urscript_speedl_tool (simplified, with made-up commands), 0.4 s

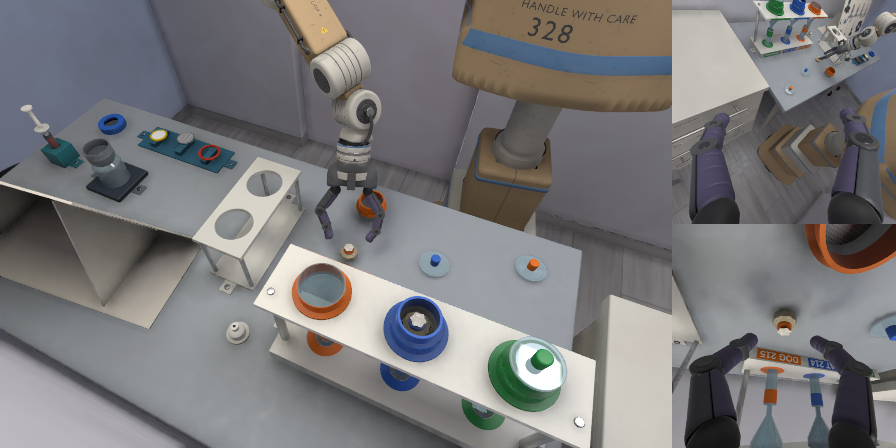R 16 629 442, -5 87 -49, 100 0 -9, 62, tips 0 -39 146, 0 39 147. L 711 330 412, -76 61 -20, -50 -36 79, 126, tips 0 75 146, 0 -74 147. Base. Camera 688, -1 80 59, 100 2 0

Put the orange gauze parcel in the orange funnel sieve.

right: speedl(in_tool([0.001, -0.001, 0.053, 0.00, 0.00, 0.00]), a=5)
right: rq_move(158)
right: set_thumb([0.000, 0.015, 0.000])
right: set_index([0.000, -0.014, 0.000])
left: speedl(in_tool([0.000, -0.001, 0.000, 0.00, 0.00, 0.00]), a=5)
left: rq_move(0)
left: set_thumb([0.000, 0.000, 0.000])
left: set_index([0.000, 0.000, 0.000])
set_base([0.000, 0.000, 0.000])
